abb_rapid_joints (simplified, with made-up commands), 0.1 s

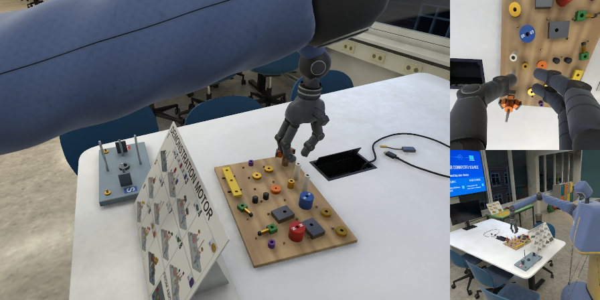R joints 114 46 -131 79 -71 22 -20, 858 -520 150, -2 3 -100, -76 64 3, 27, tips 0 -26 177, 15 24 178, -15 24 178. Torso joints 620. Base. Camera 123 -710 650, 71 43 -56, 51 -86 -1
MoveAbsJ [113.9,46.4,-130.7,78.8,-70.7,21.7,-19.9], v10, fine, tool0;
g_MoveTo 27.3;
Set_thumb [0.0,-25.9,176.7];
Set_index [15.2,23.9,177.7];
Set_middle [-15.2,23.9,177.7];
Set_torso [620.3];
Set_base [0.0,0.0,0.0];

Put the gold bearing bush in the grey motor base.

MoveAbsJ [113.6,46.4,-130.6,78.8,-70.5,21.6,-19.8], v20, fine, tool0;
Set_thumb [0.0,-25.5,175.9];
Set_index [15.2,24.2,177.8];
Set_middle [-15.2,24.2,177.8];
Set_base [0.0,-0.1,0.0];
